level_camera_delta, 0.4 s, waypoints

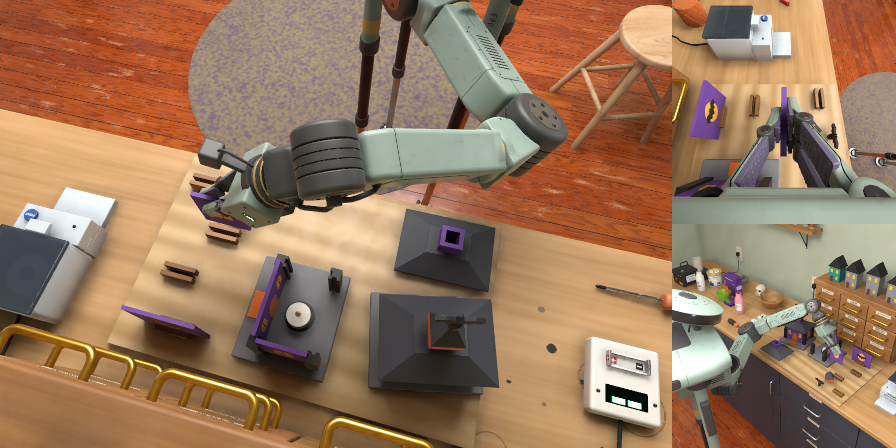R -172 548 276, -66 73 18, 27 0 96, 5. Base. Camera 713, -1 91 41, 100 1 0

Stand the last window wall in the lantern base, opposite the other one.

R618478435500500500495 B500500500
